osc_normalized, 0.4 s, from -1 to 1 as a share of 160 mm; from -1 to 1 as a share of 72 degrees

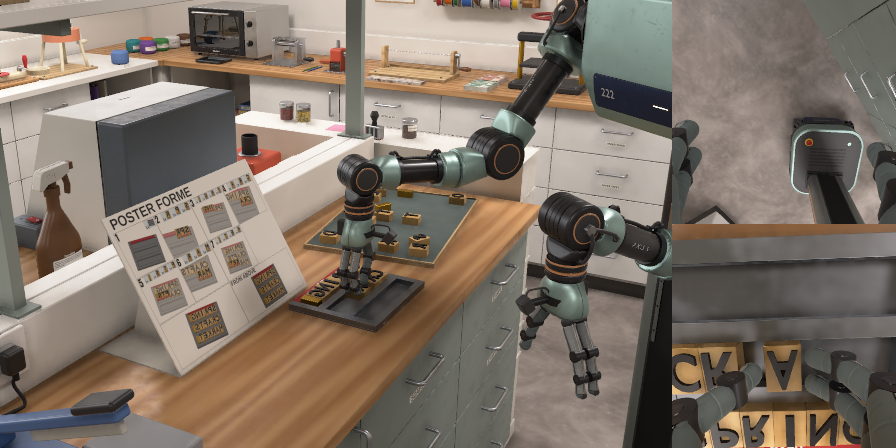R 581 -239 36, 0 0 -100, 79 61 0, 33, tips 0 -26 146, 12 24 147, -12 24 147. L 497 282 107, 0 0 -100, 0 -100 0, 126, tips 0 75 145, 12 -74 147, -12 -74 147. Base. Camera 1261 1152 760, -38 -85 -36, -91 41 0

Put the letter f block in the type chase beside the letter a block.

[-0.079, -0.158, 0.153, 0.000, -0.001, 0.007, 0.46, 0.000, 0.000, 0.000, 0.000, 0.000, 0.000, 0.000, 0.000, 0.000, 0.000, 0.000, 0.000, 0.000, 0.000, 0.000, -1.00, 0.000, 0.000, 0.000, 0.000, 0.000, 0.000, 0.000, 0.000, 0.000, 0.000, 0.000, 0.000]
